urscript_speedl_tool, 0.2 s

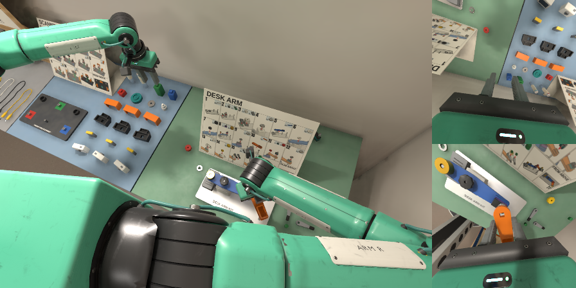R 39 795 184, 0 100 0, 95 0 32, 34. L -310 647 572, 0 100 0, -95 0 30, 37. Base. Camera 968, -10 90 42, 99 11 0

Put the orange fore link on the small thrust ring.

speedl(in_tool([0.000, 0.000, 0.013, 0.00, 0.00, 0.00]), a=5) # right
rq_move(199) # right
speedl(in_tool([0.000, 0.000, 0.000, 0.00, 0.00, 0.00]), a=5) # left
rq_move(170) # left
set_base([0.000, 0.000, 0.00])
